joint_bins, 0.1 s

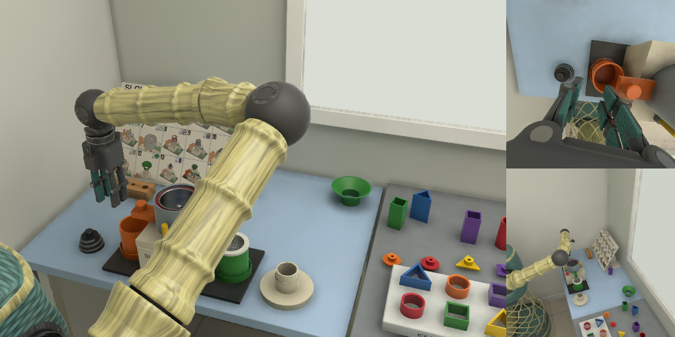R joints 120 19 72 107 -64 -77 -89, 618 96 182, -1 -2 -100, -18 -98 2, 37. Torso joints 504. Base. Camera -293 -594 926, 80 28 -53, 32 -95 -1

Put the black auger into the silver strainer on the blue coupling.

124 121 127 125 125 132 132 84 127 128 128 128
